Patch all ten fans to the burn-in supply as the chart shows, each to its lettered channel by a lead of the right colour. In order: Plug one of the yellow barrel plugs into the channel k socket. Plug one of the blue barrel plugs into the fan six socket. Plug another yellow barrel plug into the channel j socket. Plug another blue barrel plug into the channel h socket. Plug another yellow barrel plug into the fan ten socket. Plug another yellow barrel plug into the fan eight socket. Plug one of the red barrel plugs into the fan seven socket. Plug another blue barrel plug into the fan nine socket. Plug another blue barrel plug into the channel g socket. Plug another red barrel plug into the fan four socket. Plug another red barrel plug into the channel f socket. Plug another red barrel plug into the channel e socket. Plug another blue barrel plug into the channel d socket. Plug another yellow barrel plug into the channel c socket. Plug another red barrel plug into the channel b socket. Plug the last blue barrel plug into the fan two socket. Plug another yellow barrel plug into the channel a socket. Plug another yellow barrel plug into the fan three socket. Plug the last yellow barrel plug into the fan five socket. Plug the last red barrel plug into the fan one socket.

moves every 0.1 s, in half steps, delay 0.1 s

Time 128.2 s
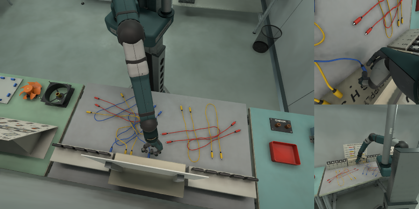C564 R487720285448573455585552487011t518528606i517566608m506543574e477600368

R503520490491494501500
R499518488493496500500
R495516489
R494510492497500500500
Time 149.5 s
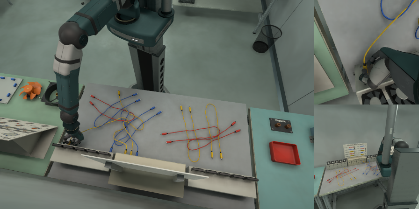C564 R376724298432549446557582503002t521534606i519556607m506545563e422607373

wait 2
R495498493
R496498498
R497498502
R498498504
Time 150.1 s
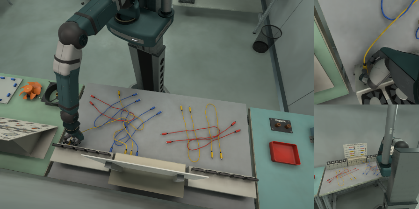C564 R376724298432549446557582503002t521534607i519556608m506545563e422606373

R498498504
Rt498512493i502489493
Rt500504498i501496498
Rt501499500i500501500
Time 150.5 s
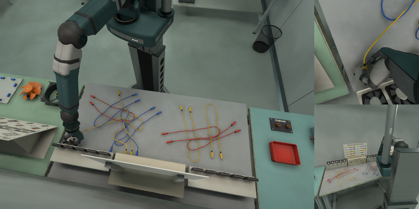C564 R376724298432549446557582503002t520534607i519557608m506545563e422606373

Rt501496501i500503500
Rt501494502i499505500
Rt500495501
Rt500498499
Ri500502500m500499502
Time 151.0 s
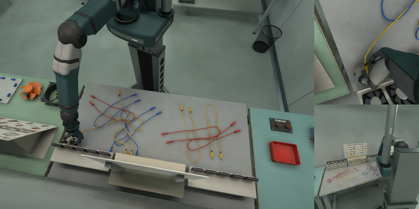C564 R376724298432549446557582503010t520529608i518562608m506545563e422606374

Rt499501499m500498506
Rt498501500i500501500m500498507
Rt498501500m500499507
Rm500500505
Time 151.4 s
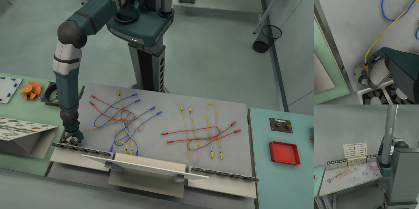C564 R376724298432549446557582503008t520530607i518563608m506543568e422606374

Rm500500504
R502498503
R508494511
R517488520t499495501i499505500
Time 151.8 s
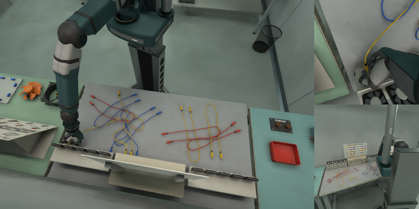C564 R376724299432549446557582503008t518530607i518563608m506543574e422604374

R521480529
R524474537t499496500
R522466541498512494500t499499499
R519462541495526486500
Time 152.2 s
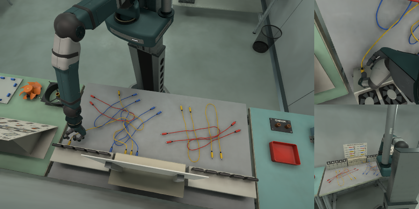C564 R381719306432549446557582502015t517526608i517568608m506543574e423593375

R520466535494544477500
R524474527491558470500
R526476523489568466500
R527478525487574465500
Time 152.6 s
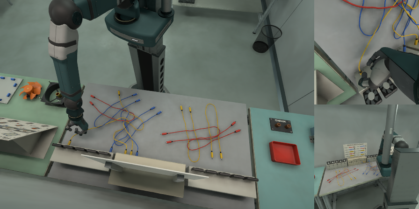C564 R386713314426560469567570475015t517526607i517568608m506543574e425584377

R526480526489576464500
R525480524490576465500
R523482525489576466500
R523484525489578466500
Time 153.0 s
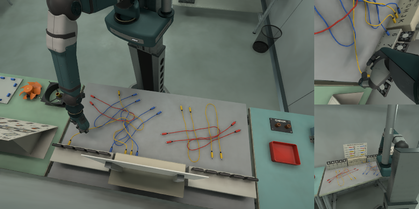C564 R391709321436577503556549433015t517526607i517568608m506543574e427578380

R521484527490578468500
R520486528490578468500
R518486526488578469500
R520488528489578471500
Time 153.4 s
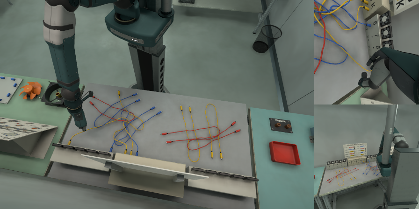C564 R397706328466590525517533407015t517526607i517568608m506543574e426572383

R519488531491578470500
R518490532491578470500
R518492532490578473500
R518494532490576473500
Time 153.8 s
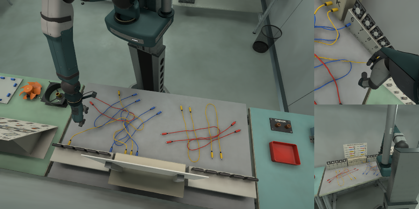C564 R403704334503596527468527409015t517526607i517568608m506543574e426568386

R518496532490572475500
R515496528492564479500
R513496525495552482500
R509498520495542486500
